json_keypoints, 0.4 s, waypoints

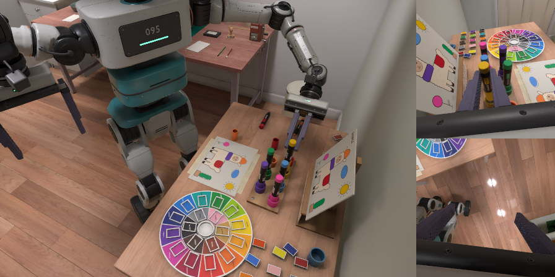R 336 -381 337, 0 0 -100, 0 -100 0, 128. L 590 212 156, 39 -77 -50, -89 -45 0, 19. Base. Camera 912 -332 759, -59 41 -70, 59 81 -2
{"right": {"points": [335.9, -381.0, 457.2, 336.0, -307.0, 337.2, 335.9, -455.0, 337.2]}, "left": {"points": [542.8, 304.4, 216.3, 572.2, 202.8, 156.2, 607.3, 220.6, 156.3]}, "base": [0.0, 0.0, 0.000]}

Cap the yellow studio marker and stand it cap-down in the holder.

{"right": {"points": [336.2, -381.3, 456.9, 336.3, -307.3, 336.9, 336.2, -455.3, 336.9]}, "left": {"points": [541.7, 303.9, 206.2, 580.7, 207.0, 146.2, 598.7, 216.4, 146.2]}, "base": [-0.7, 0.0, 0.000]}
